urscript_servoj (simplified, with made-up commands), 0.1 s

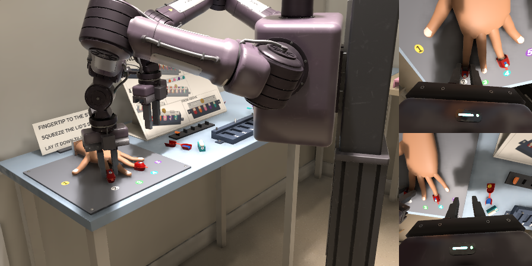R joints 121 18 -115 101 -70 25 0, 461 -52 106, 0 0 -100, -15 -99 0, 31. L joints 114 26 -124 96 -65 18 -69, 505 137 30, 0 0 -100, -73 -68 0, 20. Torso joints 621. Base. Camera -54 988 493, 31 -88 -34, -95 -33 -3
right: servoj([2.1082, 0.3199, -2.0042, 1.7686, -1.2247, 0.4444, -0.0067])
right: rq_move(183)
left: servoj([1.9813, 0.4604, -2.1687, 1.6803, -1.1281, 0.3159, -1.2082])
left: rq_move(209)
set_torso([0.621])
set_base([0.000, 0.000, 0.0000])

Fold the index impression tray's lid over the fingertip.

left: servoj([1.9786, 0.4609, -2.1697, 1.6808, -1.1255, 0.3134, -1.2079])
left: rq_move(174)
